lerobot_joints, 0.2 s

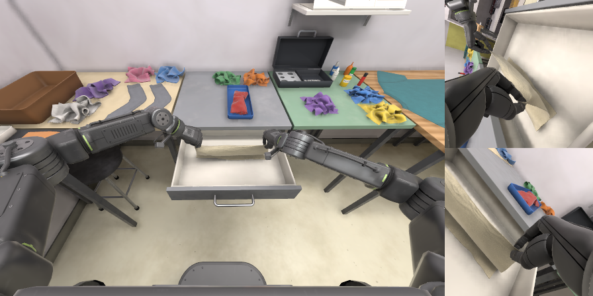R joints 57 54 -73 111 25 -53 55, 569 -180 782, 26 0 -96, 93 26 25, 0, tips 13 35 103, 15 44 104, 5 38 53, -9 36 47, -18 35 42. L joints 77 42 -90 88 102 -47 -67, 569 110 780, 34 0 -94, 13 99 5, 0, tips 10 -38 102, 15 -43 104, 5 -38 52, -9 -36 47, -18 -35 43. Torso joints 601. Base. Head 0 49. Camera 132 0 1268, 66 0 -75, 0 -100 0
{"right_j1.pos": 56.6, "right_j2.pos": 53.6, "right_j3.pos": -73.0, "right_j4.pos": 111.2, "right_j5.pos": 25.4, "right_j6.pos": -53.3, "right_j7.pos": 54.5, "right_grip.pos": 0, "right_thumb_x.pos": 13.0, "right_thumb_y.pos": 34.8, "right_thumb_z.pos": 102.7, "right_index_x.pos": 14.7, "right_index_y.pos": 43.7, "right_index_z.pos": 104.2, "right_middle_x.pos": 5.3, "right_middle_y.pos": 37.6, "right_middle_z.pos": 53.0, "right_ring_x.pos": -8.9, "right_ring_y.pos": 36.0, "right_ring_z.pos": 47.2, "right_little_x.pos": -18.4, "right_little_y.pos": 35.1, "right_little_z.pos": 42.5, "left_j1.pos": 77.2, "left_j2.pos": 41.8, "left_j3.pos": -90.0, "left_j4.pos": 87.7, "left_j5.pos": 101.8, "left_j6.pos": -47.0, "left_j7.pos": -67.5, "left_grip.pos": 0, "left_thumb_x.pos": 9.9, "left_thumb_y.pos": -37.6, "left_thumb_z.pos": 102.1, "left_index_x.pos": 15.0, "left_index_y.pos": -43.0, "left_index_z.pos": 104.0, "left_middle_x.pos": 5.5, "left_middle_y.pos": -37.5, "left_middle_z.pos": 52.5, "left_ring_x.pos": -8.6, "left_ring_y.pos": -35.8, "left_ring_z.pos": 46.9, "left_little_x.pos": -18.1, "left_little_y.pos": -34.8, "left_little_z.pos": 42.9, "t1.pos": 600.6, "forward.pos": 0.0, "left.pos": 0.0, "turn_left.pos": 0.0, "pan.pos": 0.0, "tilt.pos": 48.8}

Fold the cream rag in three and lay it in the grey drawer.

{"right_j1.pos": 54.8, "right_j2.pos": 54.3, "right_j3.pos": -73.1, "right_j4.pos": 112.7, "right_j5.pos": 23.3, "right_j6.pos": -53.3, "right_j7.pos": 56.0, "right_grip.pos": 0, "right_thumb_x.pos": 14.3, "right_thumb_y.pos": 43.8, "right_thumb_z.pos": 98.9, "right_index_x.pos": 16.2, "right_index_y.pos": 33.7, "right_index_z.pos": 99.9, "right_middle_x.pos": 5.3, "right_middle_y.pos": 37.1, "right_middle_z.pos": 53.2, "right_ring_x.pos": -9.0, "right_ring_y.pos": 36.2, "right_ring_z.pos": 47.2, "right_little_x.pos": -18.1, "right_little_y.pos": 35.1, "right_little_z.pos": 42.4, "left_j1.pos": 76.2, "left_j2.pos": 42.9, "left_j3.pos": -90.7, "left_j4.pos": 90.1, "left_j5.pos": 100.1, "left_j6.pos": -45.5, "left_j7.pos": -66.2, "left_grip.pos": 0, "left_thumb_x.pos": 13.7, "left_thumb_y.pos": -46.2, "left_thumb_z.pos": 98.7, "left_index_x.pos": 16.2, "left_index_y.pos": -33.4, "left_index_z.pos": 99.9, "left_middle_x.pos": 5.4, "left_middle_y.pos": -37.5, "left_middle_z.pos": 52.4, "left_ring_x.pos": -8.7, "left_ring_y.pos": -36.0, "left_ring_z.pos": 46.6, "left_little_x.pos": -17.6, "left_little_y.pos": -34.1, "left_little_z.pos": 43.5, "t1.pos": 600.6, "forward.pos": -0.2, "left.pos": 0.1, "turn_left.pos": 0.0, "pan.pos": 0.0, "tilt.pos": 48.8}
